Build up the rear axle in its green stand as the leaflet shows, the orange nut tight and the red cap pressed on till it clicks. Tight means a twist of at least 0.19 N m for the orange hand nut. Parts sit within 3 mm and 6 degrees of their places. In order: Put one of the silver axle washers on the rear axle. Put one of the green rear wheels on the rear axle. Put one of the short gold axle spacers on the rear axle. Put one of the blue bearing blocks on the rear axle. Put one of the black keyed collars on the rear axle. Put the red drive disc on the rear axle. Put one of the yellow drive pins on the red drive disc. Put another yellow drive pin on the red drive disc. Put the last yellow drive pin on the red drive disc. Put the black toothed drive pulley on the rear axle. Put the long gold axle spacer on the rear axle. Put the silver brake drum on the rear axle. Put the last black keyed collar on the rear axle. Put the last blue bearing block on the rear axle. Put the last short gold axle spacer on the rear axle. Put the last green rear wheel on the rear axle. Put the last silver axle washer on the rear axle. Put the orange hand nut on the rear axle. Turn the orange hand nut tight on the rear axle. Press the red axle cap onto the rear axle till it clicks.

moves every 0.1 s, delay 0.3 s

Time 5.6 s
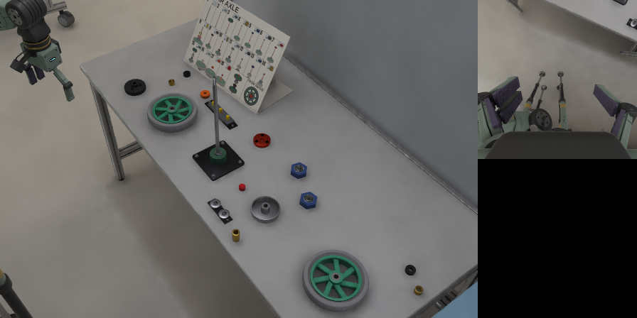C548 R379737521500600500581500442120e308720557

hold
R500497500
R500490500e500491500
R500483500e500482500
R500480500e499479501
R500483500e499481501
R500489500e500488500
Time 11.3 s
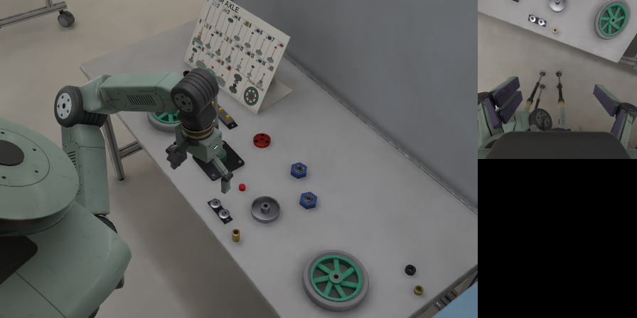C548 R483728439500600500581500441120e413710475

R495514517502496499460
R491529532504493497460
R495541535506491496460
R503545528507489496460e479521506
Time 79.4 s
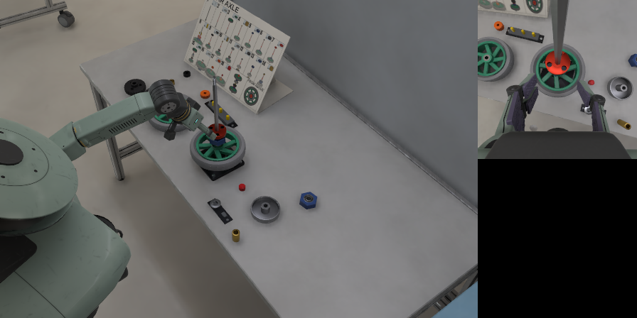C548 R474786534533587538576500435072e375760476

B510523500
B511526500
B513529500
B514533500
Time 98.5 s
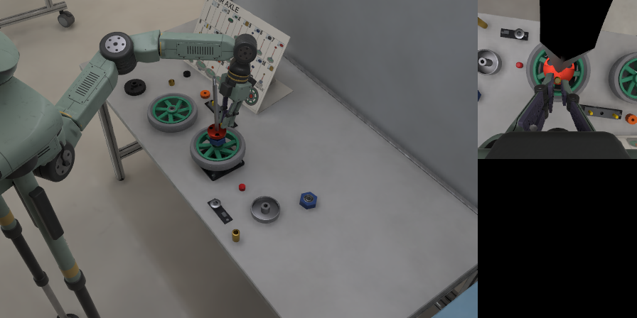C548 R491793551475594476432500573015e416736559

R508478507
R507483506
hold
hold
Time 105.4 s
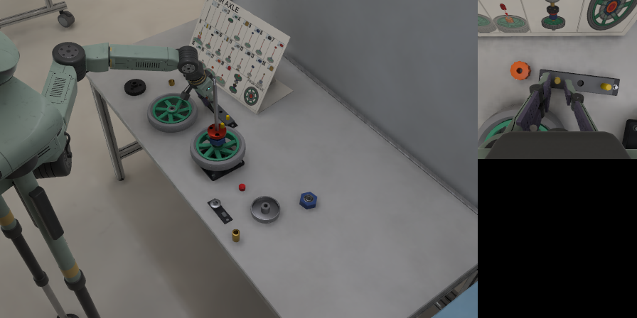C548 R476826608525594523567500426023e374753571

hold
hold
hold
hold
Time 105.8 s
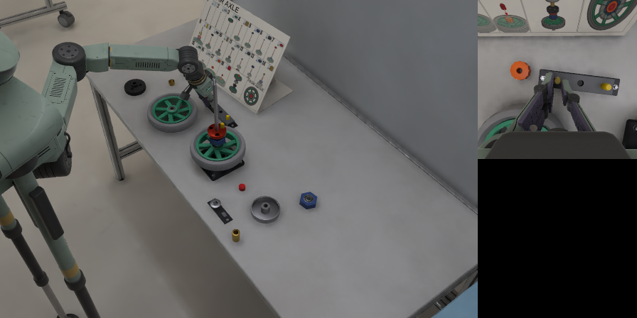C548 R476826608525594523567500426011e374753571

hold
R500498500
R499488498
R497478493500498500500
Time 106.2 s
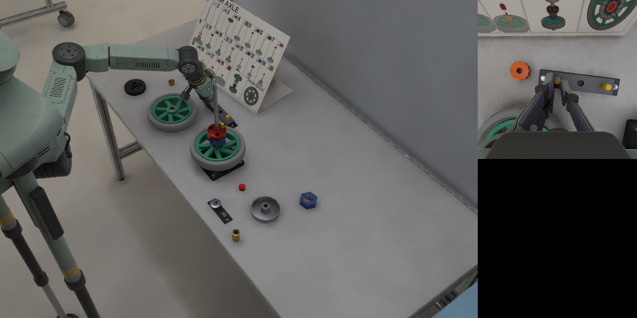C548 R476826608525594523567500426010e374753571

R491477480500494500500
R486481466500490500500
R482486457499487500500
R480487453499486501500
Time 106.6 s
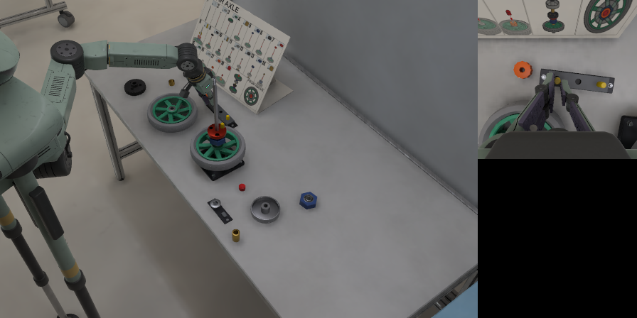C548 R475820605525594524569500428010e372748571

R480487452499486501500
R480487451499485501500
R482486452499485501500e498484496
R484485451499485500500e503485496
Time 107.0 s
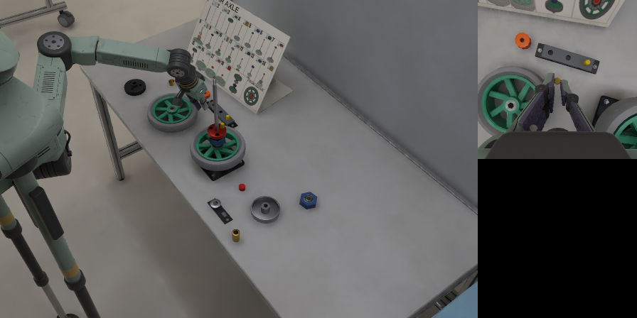C548 R467813587520594528582500442010e365739568

R489483451500484500500e512483496
R495482451499483501500e522486498
R504480452499481501500e534497502
R512478455499481501500e544498501
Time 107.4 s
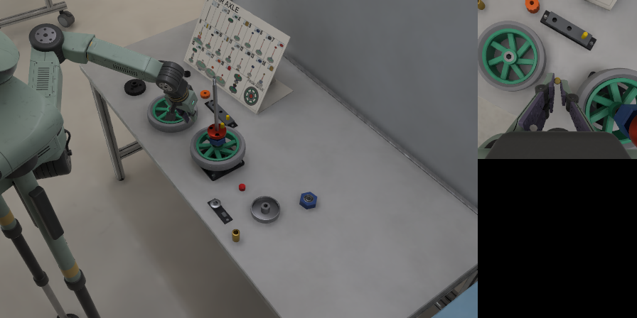C548 R460806566514594532592499462010e366731566

R521477459499481501500e553490495
R529476463500481501500e557484489
R536476470500483500500
R539477476500485500500
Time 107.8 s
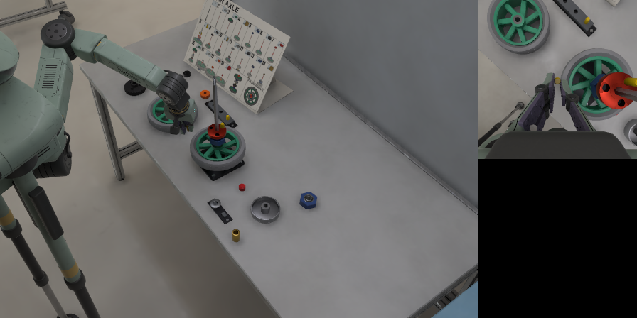C548 R463797546504594534599500488010e384728566

R539480484500486500500
R534487494500488499500
R520497506500492499500
R507505515
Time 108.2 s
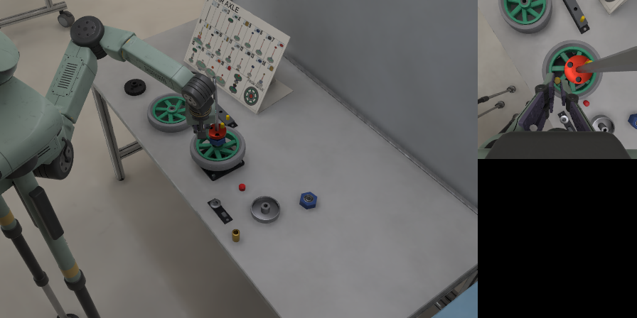C548 R477788535496594534599501511010e402724561

R500506512
hold
hold
hold
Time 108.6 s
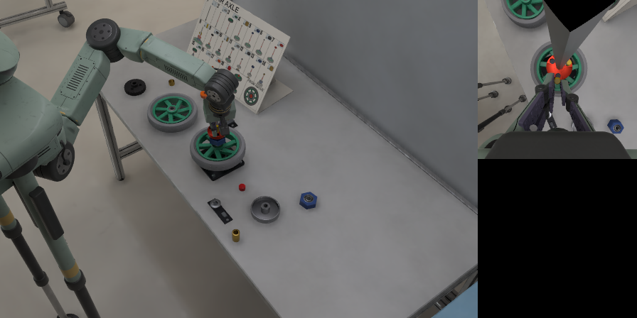C548 R486786537492594533597500523010e410724558

R500505500
R500510500
R500511500
R500510500
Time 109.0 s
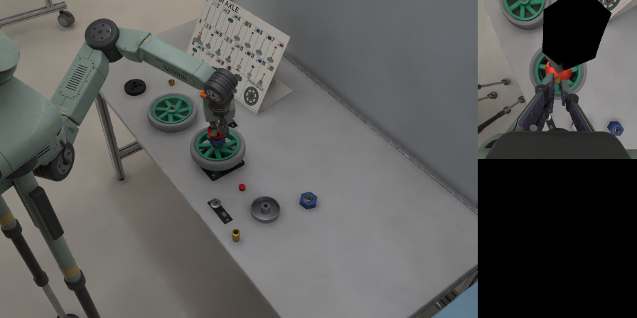C548 R486787537492594533597500523010e410724558

R500509500
R500508500
R500505500
hold
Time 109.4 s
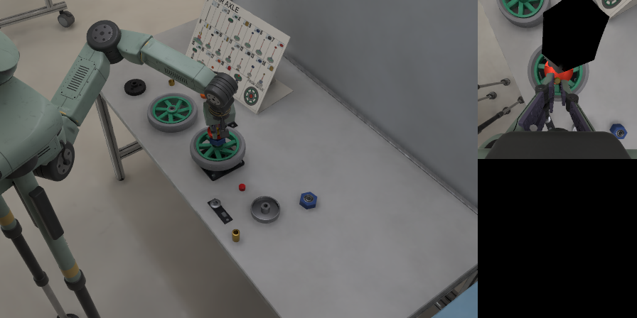C548 R486791537492594533597500523010e411726558

hold
R500500500500500500510
hold
hold
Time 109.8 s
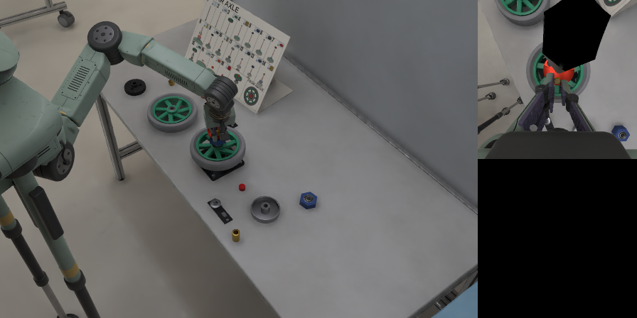C548 R486793537492594533597500523010e411726559

hold
R501494497
R502483491
R495477488500502500504
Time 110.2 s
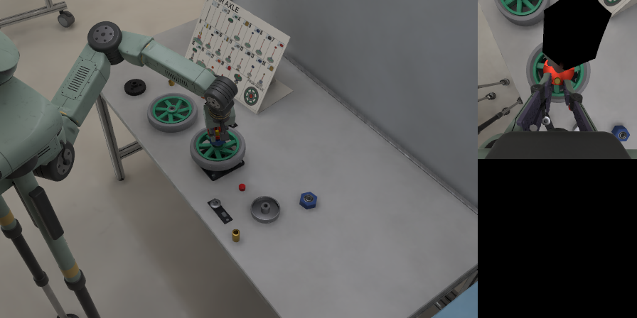C548 R486793537492594533597500523020e411726559

R481478490500508500500
R469485500500513500500
R463496515500515500500
R464504526500517501500
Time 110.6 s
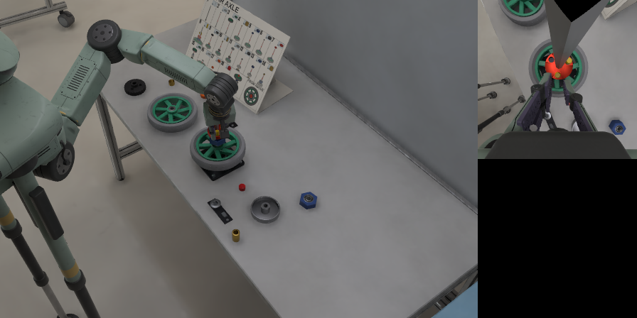C548 R485787534493594533598500522020e411723557

R470509531500518501500
R480511533500518500500
R490514534500518500500
R499516535500518501500
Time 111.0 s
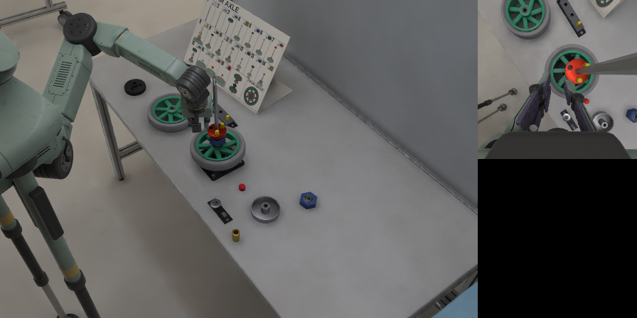C548 R471784539500594535600500500024e392722562

R507519537500518501500
R515522539500518500500
R522523538500517500500
R526523538500517500500
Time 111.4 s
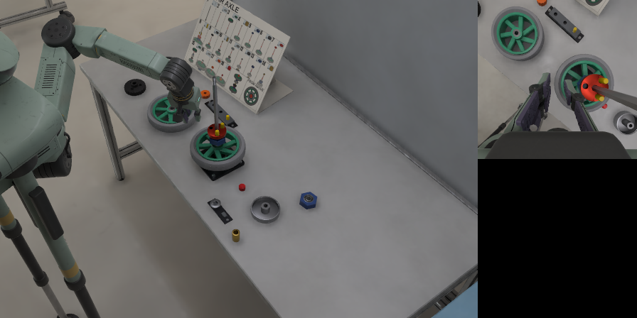C548 R466791556510594533595500469024e374732567

R529523537500517499500
R530523536501516499500e512525505
R529523535501515499500
R526521531501513499500
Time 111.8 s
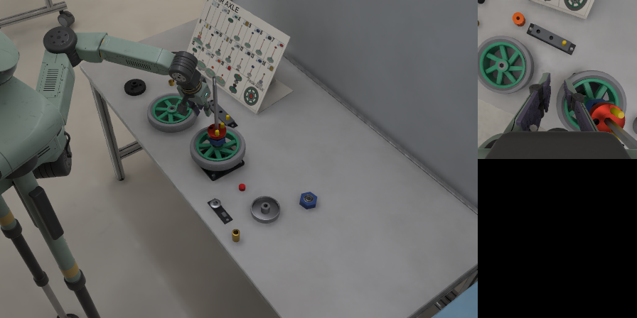C548 R474799570517594529586500448024e375739569

R521516525501510499500
R515510516501507499500
R507504507
R502500500500501500500
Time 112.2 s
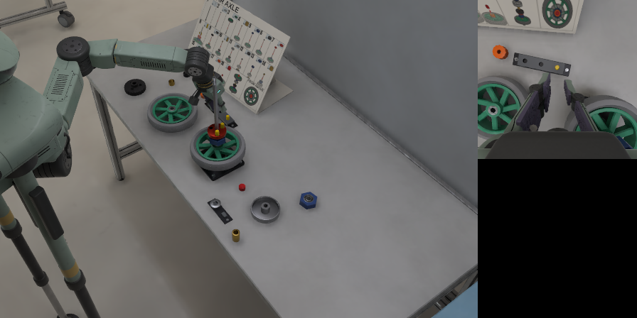C548 R486809585523594524572500431024e381749571

R500500499
hold
R500506500
R500515500
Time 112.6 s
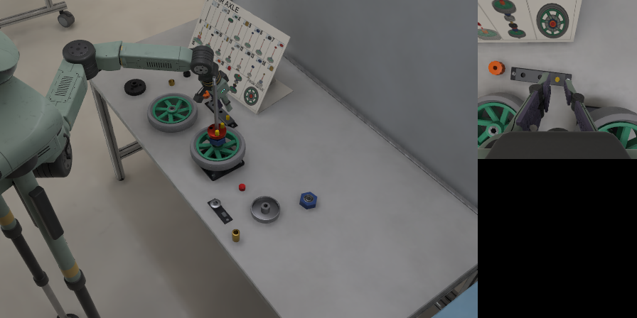C548 R489812590525594523567500426024e384751571

R500523499
R500525499
R499522499
R499515500
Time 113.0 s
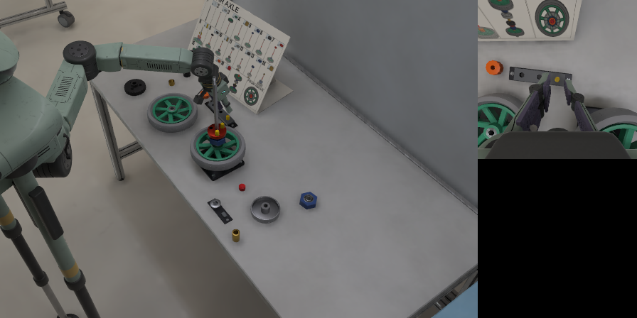C548 R489815590525594523567500426024e384752571

R500509500
R500505500
R500503500
hold
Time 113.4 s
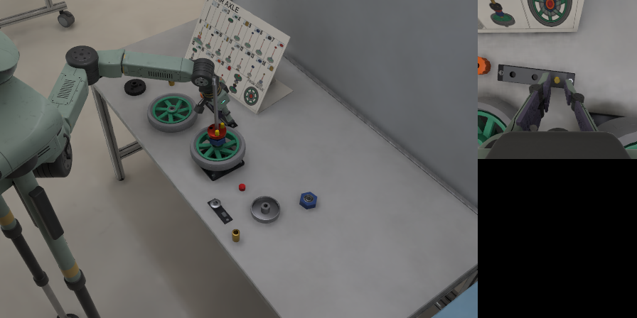C548 R489825589525594523567500426024e384757571

hold
R500499500500500500476
hold
R500500500
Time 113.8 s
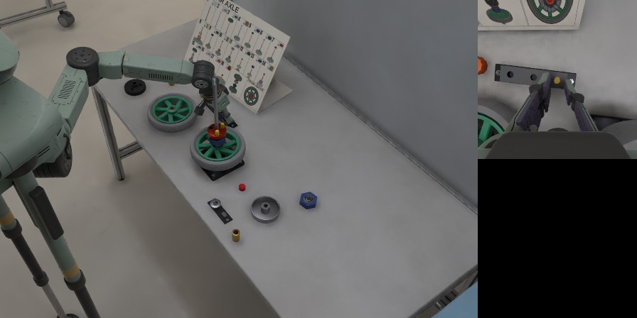C548 R489826589525594523567500426024e384757571

hold
hold
hold
hold
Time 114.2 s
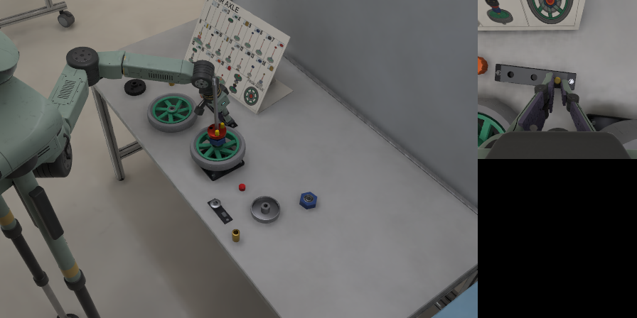C548 R489826589525594523567500426011e384757571

hold
R500498500
R500489499
R499478497500501500500
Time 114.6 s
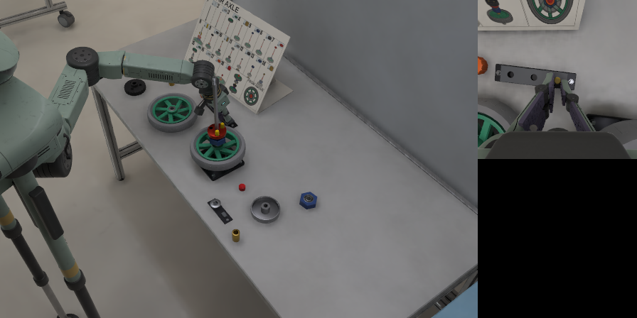C548 R489826589525594523567500426010e384757571

R496470491500503500500
R493466484500506500500
R489465475500508500500
R487465470500510500500e482486499
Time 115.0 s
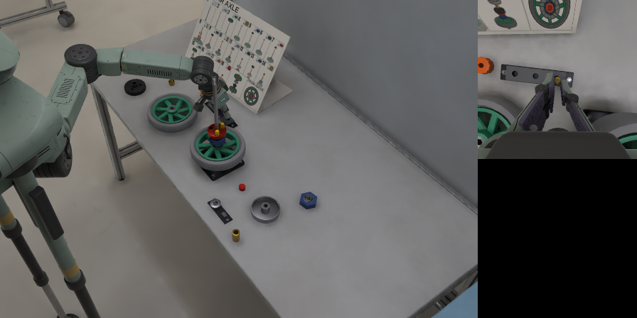C548 R489819588525594523566500425010e383755571

R486467467499511500500
R485471465499510501500
R483472462500510501500
R483473461500510500500
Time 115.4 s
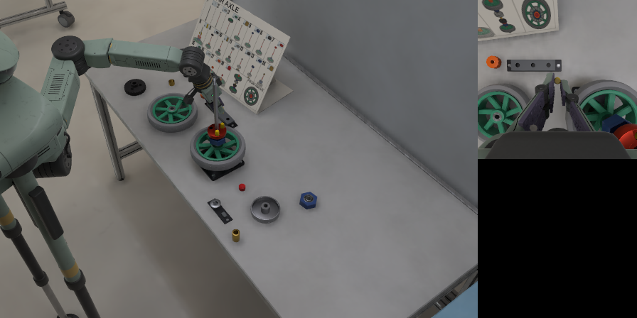C548 R484804577529594520556500417010e377747571

R483475460499510500500
R484478461499510501500
R489482465499510501500
R496487470499509501500
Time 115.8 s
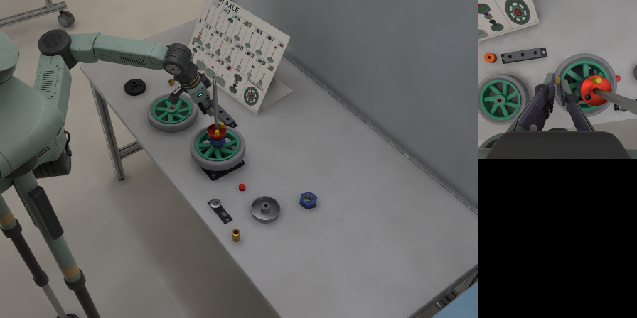C548 R477792561532594516543501410010e370741569

R506497483499506500500
R514504495
R511505501
R504502501500500500500
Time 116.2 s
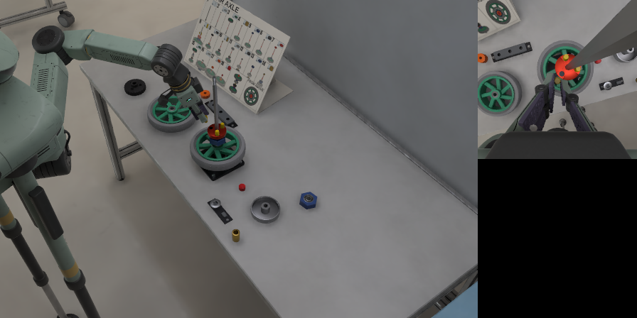C548 R474785546533594511530500405010e369737568

hold
hold
R500506499
R500510499
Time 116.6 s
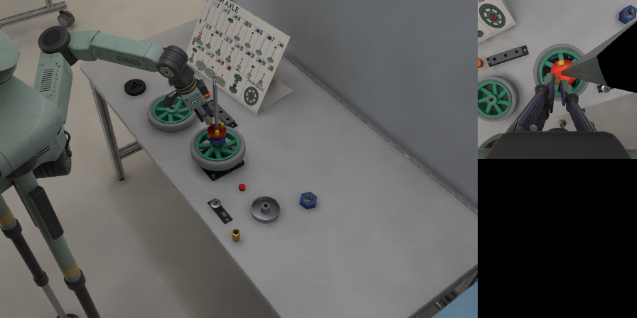C548 R477786547533594510530500405010e371737569

R500511500
R500509500
R500508500
R500508500
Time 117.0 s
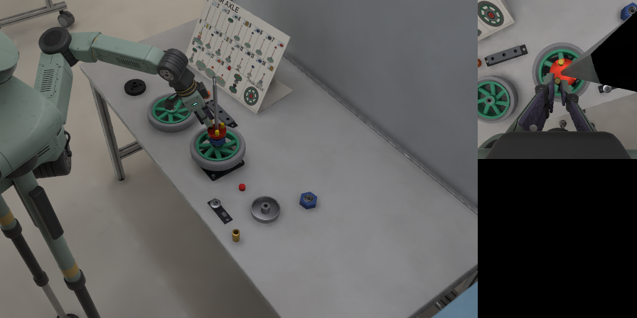C548 R477789546533594510530500405010e371738569

hold
hold
R500501500
R500501500500500500510
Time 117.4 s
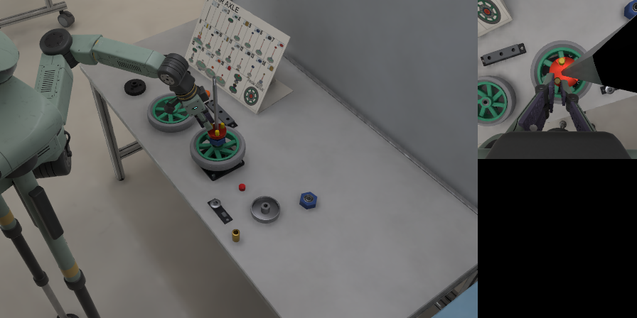C548 R477793547533594510530500405010e371740569

hold
hold
hold
R499498499
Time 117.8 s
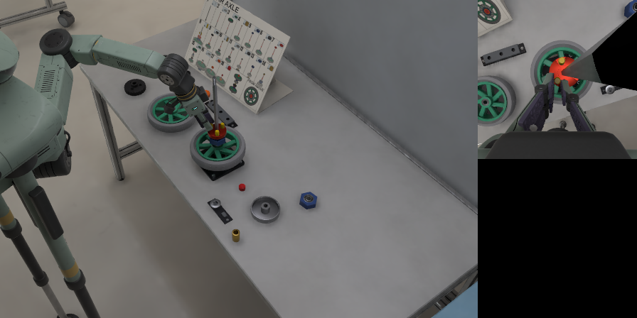C548 R477793547533594510530500405017e371740569

R494488498
R486478498500499500540
R474479505500495500540
R466488514500490499540
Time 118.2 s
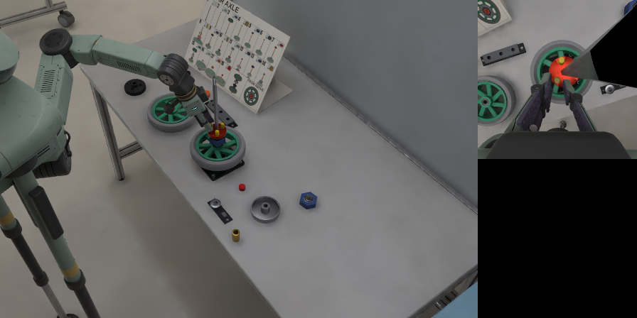C548 R477792546533594510530500405020e371740569

R468501524500485499540
R473509531501483499540
R476513535501482499540
R476512535501481499540
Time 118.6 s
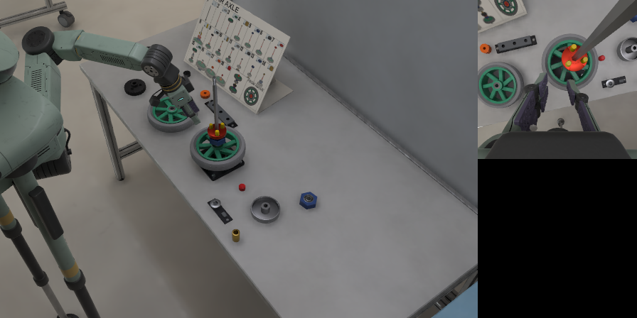C548 R465785550533593514540500408039e361737567

R475512536501481499533
R476512535502482499500
R477512535502482499500e481506494
R476512535502481499500e483506494
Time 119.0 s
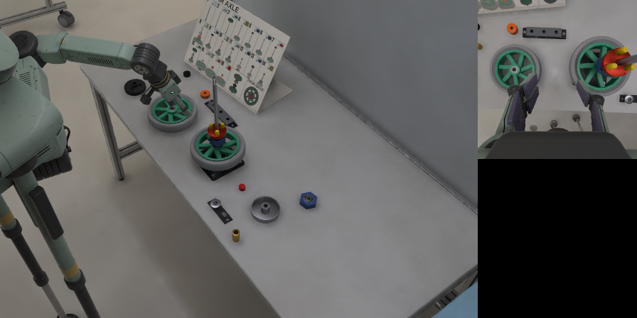C548 R454790565529593524564500423074e348738564

R476512534502482499500e487507495
R476512535502481499500e487504495
R476512535502482499500e490502495
R476512534502482500500e492505497
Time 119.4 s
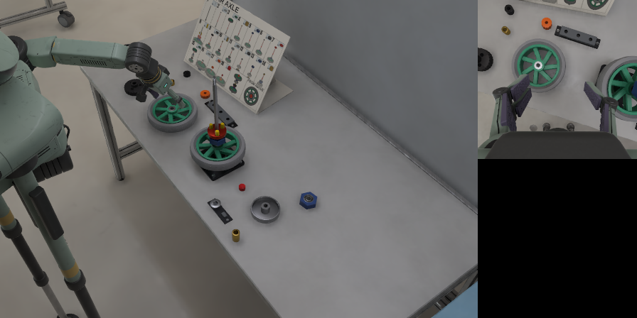C548 R442796582522591534584500446094e338742561

R475512535502481500500e494505498
R476512534502482500500
R476512534502482500500
R476512535502481499500
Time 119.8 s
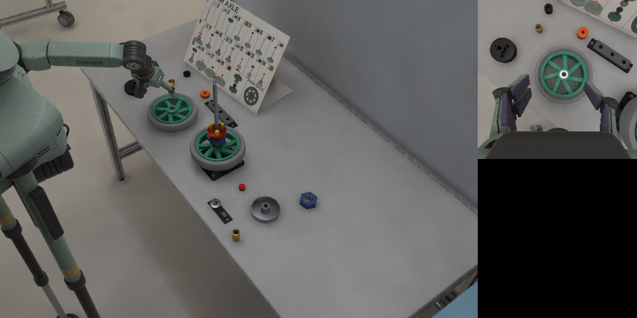C548 R433801595514590540595500468094e335743559

R476512534503481500500
R475512534503482500500
R476511534502482500500
R476512534502482501500e507509505
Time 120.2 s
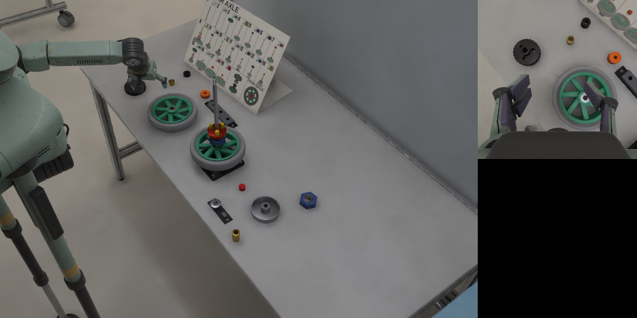C548 R421807612501589546600500499094e334745559

R476512534502482501500
R477512532502482501500
R481509526502486501500
R486506519502490500500
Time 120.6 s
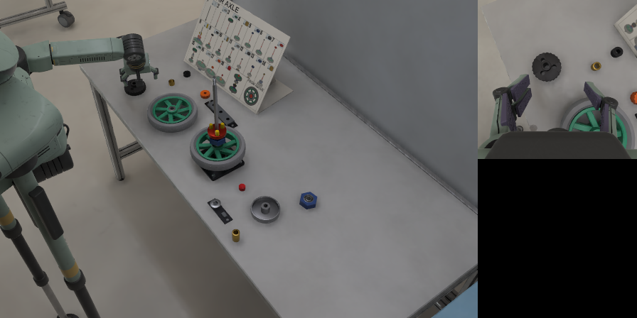C548 R411812625489588546597500522094e335748560

R492503511501494500500
hold
hold
hold
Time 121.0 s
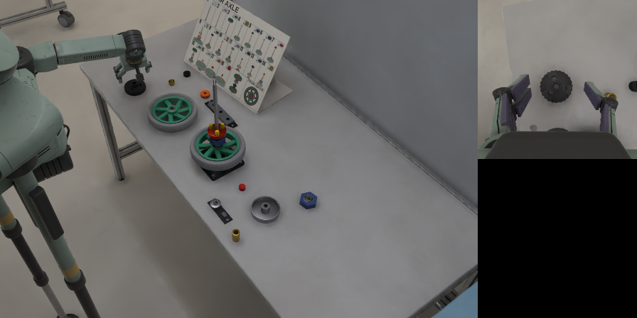C548 R403815635480587545591500541094e338750562

R500510499
R500521499
R500527499
R500525499
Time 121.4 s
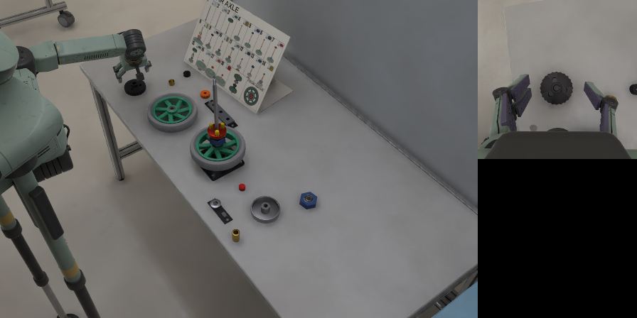C548 R403817635479587545591500542094e339751562

R499518499
R499512499
R500507500
R500504500
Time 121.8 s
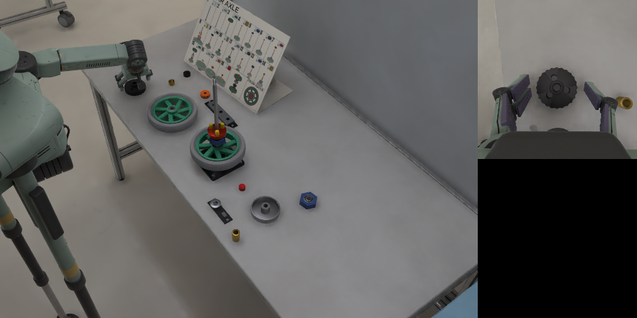C548 R403827635479587545591500542094e339756563

hold
hold
R500500500500500500476
hold
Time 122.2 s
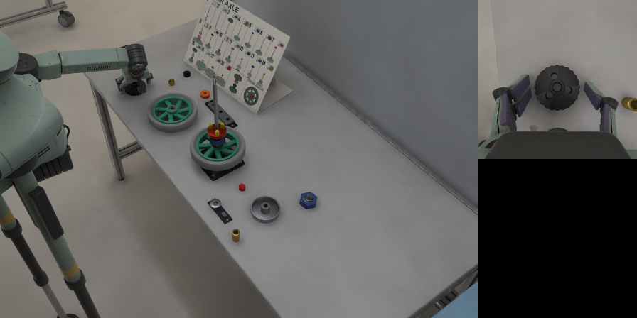C548 R403829635479587545591500542094e339757563

hold
hold
hold
hold
hold
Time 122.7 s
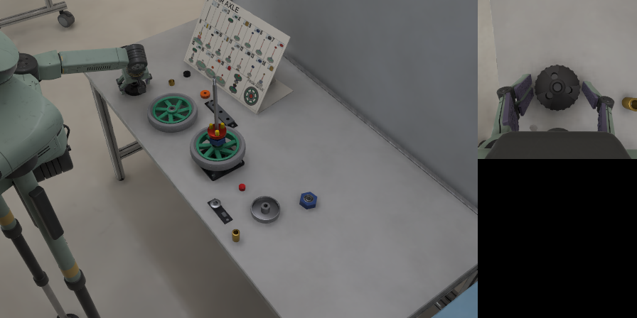C548 R403829635479587545591500542080e339757563

hold
R500498500
R501487499501501500500e496497498
R504475496501503500500
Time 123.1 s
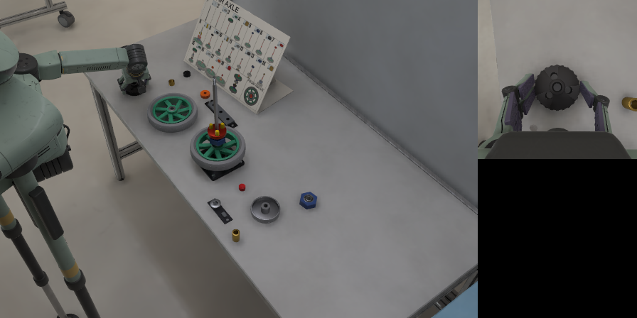C548 R403829635479587545591500541079e339757563

R509465490500508500500
R515459484500512500500
R518457480499515500500
R520455479499516500500
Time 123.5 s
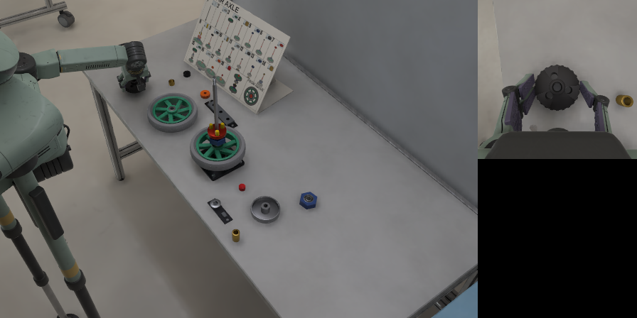C548 R404824634480586546592500540079e338755562

R520456478500516500500e494480493
R521456477500517500500e494482493
R522459476499516500500
R523460475499516500500
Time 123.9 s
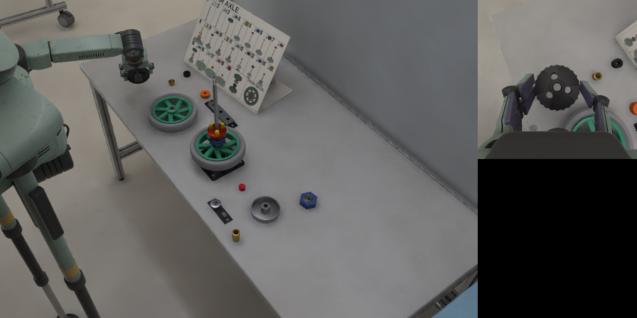C548 R412803625492586550599500517079e334742559

R525461473500517500500
R526462472500517500500
R527464470500517500500
R529466469500517500500
